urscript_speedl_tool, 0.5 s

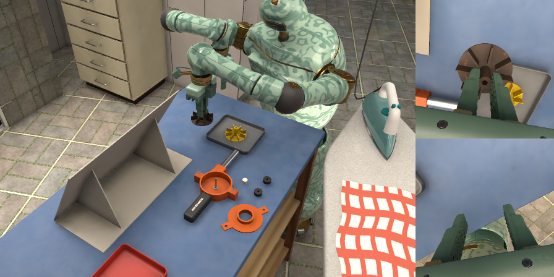R 40 809 1258, -1 100 -1, -63 0 78, 48. L -19 784 1041, 1 100 -2, 54 1 84, 15. Base. Camera 1722, 0 66 76, 100 0 0

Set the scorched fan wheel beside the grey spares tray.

speedl(in_tool([0.000, 0.000, 0.000, 0.00, 0.00, 0.00]), a=5) # right
rq_move(145) # right
speedl(in_tool([0.086, 0.058, 0.140, 0.00, 0.00, 0.00]), a=5) # left
rq_move(255) # left
set_base([0.000, 0.000, 0.000])
